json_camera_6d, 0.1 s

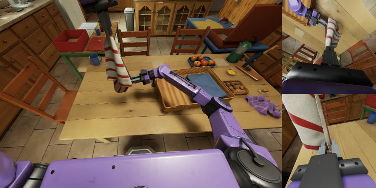R -63 -92 631, -95 22 22, -6 -83 56, 20. L -120 -232 339, -2 34 94, -88 45 -17, 2. Base. Camera 684, 0 -57 -82
{"right": {"position": [-0.063, -0.092, 0.631], "rotation": [-0.306, -0.519, -0.798, -0.062, -0.826, 0.560], "gripper": 0.020}, "left": {"position": [-0.120, -0.232, 0.339], "rotation": [0.479, 0.829, -0.290, -0.878, 0.446, -0.175], "gripper": 0.002}, "base": [0.000, 0.000, 0.000]}

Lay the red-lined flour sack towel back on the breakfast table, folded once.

{"right": {"position": [-0.065, -0.094, 0.632], "rotation": [-0.306, -0.518, -0.799, -0.063, -0.826, 0.560], "gripper": 0.012}, "left": {"position": [-0.120, -0.232, 0.339], "rotation": [0.480, 0.828, -0.290, -0.877, 0.447, -0.175], "gripper": 0.001}, "base": [0.000, 0.000, 0.000]}
